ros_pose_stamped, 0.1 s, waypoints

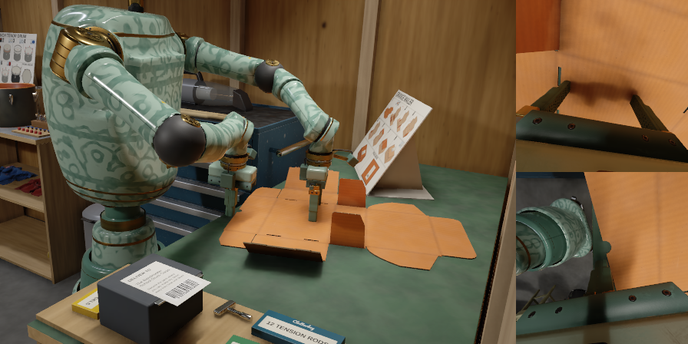R 337 -64 13, -5 3 -100, 100 -5 -6, 0. L 544 12 15, -1 0 -100, 1 -100 0, 109. Base. Camera 637 -1110 450, -21 93 -29, 97 23 3
right_pose: {position: {x: 0.3366, y: -0.0643, z: 0.0127}, orientation: {x: -0.723, y: -0.690, z: 0.009, w: 0.030}}
right_gripper: {position: 0.0000}
left_pose: {position: {x: 0.5436, y: 0.0124, z: 0.0149}, orientation: {x: -1.000, y: -0.006, z: 0.003, w: 0.000}}
left_gripper: {position: 0.1093}
base: {forward: 0.0000, left: 0.0000, turn_left: 0.000}

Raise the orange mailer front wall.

right_pose: {position: {x: 0.3426, y: -0.0686, z: 0.0156}, orientation: {x: -0.714, y: -0.691, z: -0.062, w: 0.094}}
left_pose: {position: {x: 0.5431, y: 0.0118, z: 0.0076}, orientation: {x: -1.000, y: -0.006, z: 0.008, w: 0.002}}
left_gripper: {position: 0.1096}
base: {forward: 0.0005, left: 0.0004, turn_left: 0.000}
